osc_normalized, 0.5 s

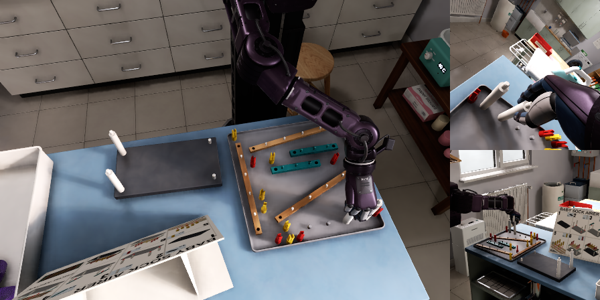R 648 30 91, 3 -1 -100, 100 -4 3, 13, tips 13 25 105, 20 50 105, 5 50 105, -8 34 55, -18 33 50. Base. Camera 879 -307 809, -53 7 -84, 17 99 -3

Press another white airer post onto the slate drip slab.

[-0.019, -0.035, 0.263, 0.000, 0.000, 0.000, 1.00, 0.006, 0.035, -0.012, -0.003, -0.023, -0.009, 0.000, -0.017, -0.005, 0.000, 0.000, -0.017, 0.003, 0.000, -0.018, 0.000, 0.000, 0.000]
